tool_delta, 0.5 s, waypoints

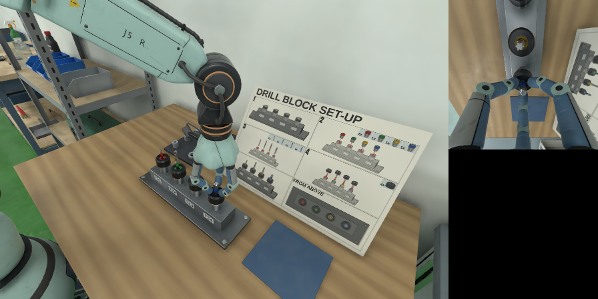R -15 362 343, -1 100 0, 95 1 32, 19, tips 0 -17 146, 15 9 147, -15 9 147. Base. Camera 481, 1 59 80, 100 -1 0

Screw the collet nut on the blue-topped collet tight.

R500500500500500374501t500499500i500500500m500500500 B500500500
